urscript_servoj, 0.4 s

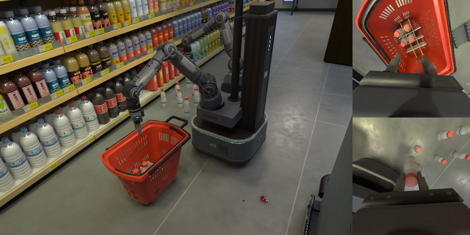R joints -17 29 -9 96 -18 61 -17, 472 -171 501, -1 0 -100, 58 -81 0, 31. L joints 36 29 -54 75 22 67 -27, 208 682 481, -1 0 -100, 86 -50 -1, 58. Torso joints 32. Base. Camera -654 1373 1198, 55 -65 -52, -79 -61 -8
servoj([-0.3021, 0.4994, -0.1582, 1.6686, -0.3095, 1.0613, -0.2945]) # right
rq_move(183) # right
servoj([0.6294, 0.5121, -0.9426, 1.3048, 0.3870, 1.1692, -0.4759]) # left
rq_move(120) # left
set_torso([0.032])
set_base([0.000, 0.000, 0.0000])

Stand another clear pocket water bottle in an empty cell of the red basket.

servoj([-0.4022, 0.5847, -0.0461, 1.5085, -0.3221, 1.1947, -0.4249]) # right
rq_move(200) # right
set_base([0.000, 0.000, 0.0002])
